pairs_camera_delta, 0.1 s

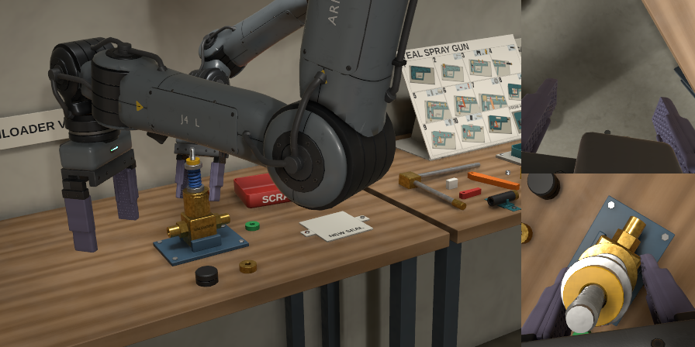R -121 39 1318, -8 100 -2, -93 -7 37, 61. L -202 69 901, 5 94 33, 34 -33 88, 94. Base. Camera 1421, -5 -94 -33

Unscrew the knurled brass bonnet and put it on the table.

R: position x=+1 y=+0 z=+1 rotation rx=+0.9 ry=+9.3 rz=+3.6 | L: position x=+0 y=+0 z=+0
